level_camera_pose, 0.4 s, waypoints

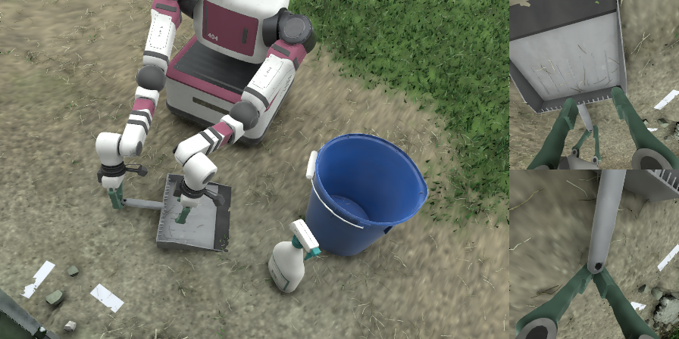R -278 1109 637, 5 93 -37, -6 -37 -93, 0. L -76 1034 591, -24 97 0, 2 0 -100, 56. Camera 1154, 11 80 59, 99 -13 0
R430777409505593463494463407000 L481758398476597500502500400056

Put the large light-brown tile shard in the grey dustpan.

R451778408535587464494464407000
